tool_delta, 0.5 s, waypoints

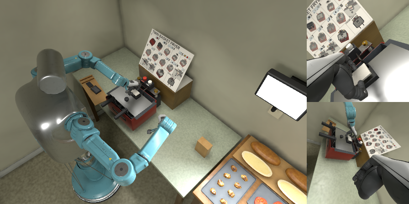R 41 1007 606, 0 100 0, -2 0 100, 0, tips 21 44 81, 17 48 124, 6 44 75. L -146 1147 999, 1 100 -1, -73 0 -69, 22, tips 17 -21 107, 17 -72 107, 6 -45 62. Base. Camera 2139, -1 78 62, 100 1 0

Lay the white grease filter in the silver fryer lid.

R500500500499500499500t500500500i500501500m500500500 L500500508500500500485t501495499i501505499m500500500 B500500500
